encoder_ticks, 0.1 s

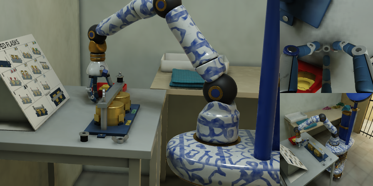R joints 21 30 -6 89 3 62 -25, 509 -222 24, 0 -1 -100, 100 -5 0, 33, tips 0 -25 146, 21 12 146, -21 13 146. Torso joints 361. Base. Camera 222 1305 420, 8 -97 -24, -100 -8 2
2292,2386,1976,3055,2082,2752,1758,33,0,-25,146,21,12,146,-21,13,146,361,0,0,2048

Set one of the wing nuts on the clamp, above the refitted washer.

2292,2392,1976,3064,2083,2737,1758,25,0,-21,145,15,9,144,-16,10,144,361,0,0,2048
